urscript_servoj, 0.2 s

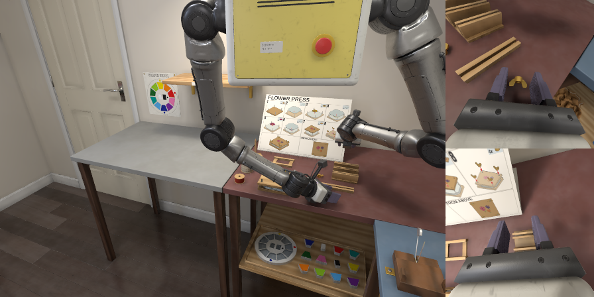R joints -10 31 -29 109 -20 -55 -118, 406 -265 134, 73 -15 -67, -20 -98 0, 43. L joints 13 5 -102 70 -71 -30 -82, 163 -182 24, 41 -80 -44, -89 -45 0, 42. Torso joints 662. Base. Camera -744 14 633, 88 21 -43, 21 -98 -5
servoj([-0.1732, 0.5372, -0.5148, 1.9060, -0.3561, -0.9598, -2.0616]) # right
rq_move(139) # right
servoj([0.2227, 0.0801, -1.7797, 1.2233, -1.2309, -0.5173, -1.4247]) # left
rq_move(140) # left
set_torso([0.662])
set_base([0.000, 0.000, 0.0000])

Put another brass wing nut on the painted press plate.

servoj([-0.1739, 0.5381, -0.5145, 1.9066, -0.3560, -0.9600, -2.0617]) # right
servoj([0.2237, 0.0818, -1.7797, 1.2241, -1.2332, -0.5168, -1.4220]) # left
rq_move(186) # left
set_base([0.000, 0.000, 0.0002])
